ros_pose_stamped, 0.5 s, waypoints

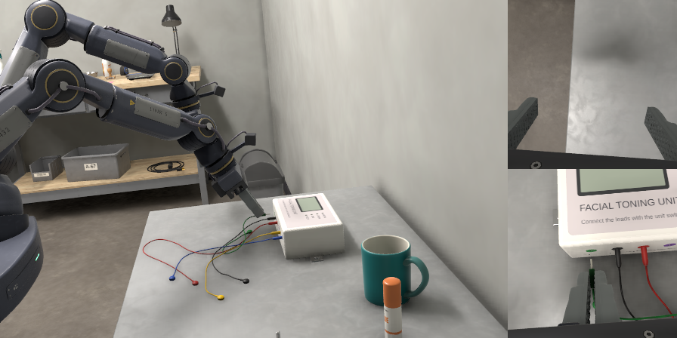R 663 101 50, 51 1 -86, 1 -100 0, 5. L 550 290 143, 18 0 -98, 0 -100 0, 110. Camera 605 -1104 491, 5 96 -27, 99 -8 -10
right_pose: {position: {x: 0.6628, y: 0.1008, z: 0.0503}, orientation: {x: -0.965, y: -0.005, z: -0.263, w: 0.001}}
right_gripper: {position: 0.0046}
left_pose: {position: {x: 0.5502, y: 0.2895, z: 0.1432}, orientation: {x: 0.996, y: -0.001, z: 0.089, w: 0.002}}
left_gripper: {position: 0.1098}

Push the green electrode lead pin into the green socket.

right_pose: {position: {x: 0.6775, y: 0.1001, z: 0.0513}, orientation: {x: -0.965, y: 0.000, z: -0.262, w: 0.003}}
right_gripper: {position: 0.0000}
left_pose: {position: {x: 0.5504, y: 0.2892, z: 0.1431}, orientation: {x: 0.996, y: -0.001, z: 0.088, w: 0.002}}
